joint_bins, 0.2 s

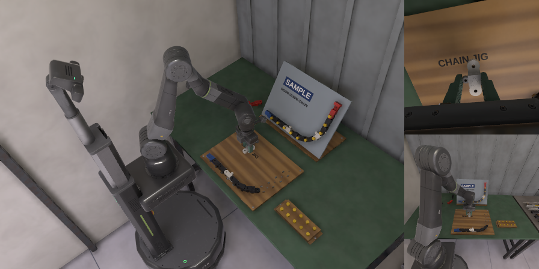R joints 26 34 101 1 45 -21, 410 -239 75, 0 1 -100, -8 -100 -1, 31. Torso joints 481. Base. Camera -204 -1047 1393, 29 59 -76, 80 -59 -15

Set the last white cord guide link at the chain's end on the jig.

156 133 118 129 133 124 51 128 128 128 128
